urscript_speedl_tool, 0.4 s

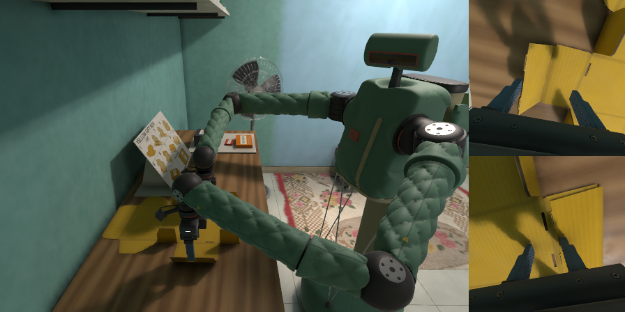R -118 670 923, 0 100 -3, 2 3 100, 46. L -126 616 630, 1 100 1, 2 -1 100, 83. Base. Camera 689, 0 44 90, 100 0 0

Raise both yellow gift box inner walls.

speedl(in_tool([0.001, -0.001, 0.001, 0.00, 0.00, 0.00]), a=5) # right
rq_move(150) # right
speedl(in_tool([-0.001, 0.063, 0.048, 0.00, 0.00, -0.02]), a=5) # left
rq_move(151) # left
set_base([0.000, 0.001, 0.006])
